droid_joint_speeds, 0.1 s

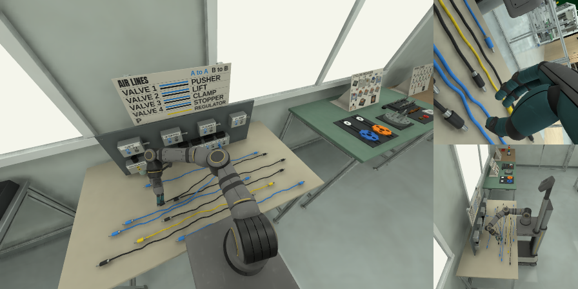R joints 11 89 79 69 -41 93 -133, 391 268 82, -11 31 -95, -99 -3 10, 23, tips 13 21 104, 20 57 105, 6 57 105. Torso joints 586. Base. Camera 14 133 759, 64 -28 -72, -40 -92 0

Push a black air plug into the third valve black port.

[-0.04, 0.01, 0.00, -0.04, 0.00, 0.00, 0.00, 0.71, 0.000, 0.000, 0.000, 0.000, 0.000, 0.000, 0.000, 0.000, 0.000, 0.000, 0.000, -0.005, 0.00]
